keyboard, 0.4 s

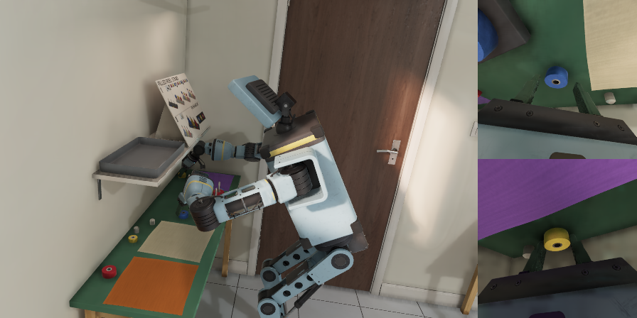R -276 782 1916, -48 87 13, -27 0 -96, 46. L -187 766 1423, -30 91 29, -67 1 -74, 66. Base. Camera 804, 3 33 95, 100 -9 0

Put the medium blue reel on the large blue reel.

R> x5 L> a6 f16 w6 x3
